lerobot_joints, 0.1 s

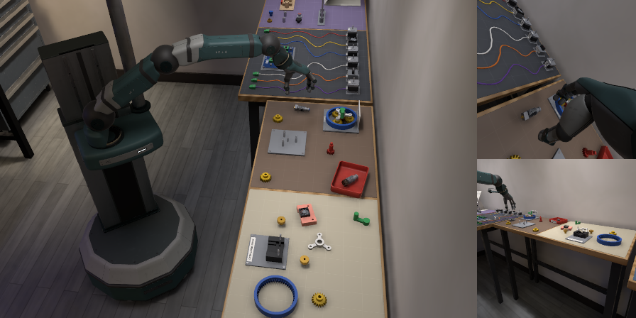R joints -71 48 46 49 -6, 295 708 113, 6 -2 -100, 25 97 -1, 67, tips 15 6 124, 24 87 125, 6 87 125. Torso joints 490. Base. Camera 1509 -87 1117, -67 29 -68, 44 89 -5
{"j1.pos": -70.7, "j2.pos": 48.1, "j3.pos": 45.9, "j4.pos": 49.1, "j5.pos": -6.0, "grip.pos": 69, "thumb_x.pos": 14.9, "thumb_y.pos": 5.8, "thumb_z.pos": 124.3, "index_x.pos": 24.0, "index_y.pos": 87.4, "index_z.pos": 125.3, "middle_x.pos": 6.2, "middle_y.pos": 87.4, "middle_z.pos": 125.2, "t1.pos": 490.2, "forward.pos": 0.0, "left.pos": 0.0, "turn_left.pos": 0.0}

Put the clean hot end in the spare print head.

{"j1.pos": -70.3, "j2.pos": 50.9, "j3.pos": 43.5, "j4.pos": 49.2, "j5.pos": 10.7, "grip.pos": 69, "thumb_x.pos": 15.0, "thumb_y.pos": 5.5, "thumb_z.pos": 124.3, "index_x.pos": 24.0, "index_y.pos": 86.9, "index_z.pos": 125.0, "middle_x.pos": 6.1, "middle_y.pos": 87.4, "middle_z.pos": 125.3, "t1.pos": 490.2, "forward.pos": -0.1, "left.pos": 0.0, "turn_left.pos": 0.0}
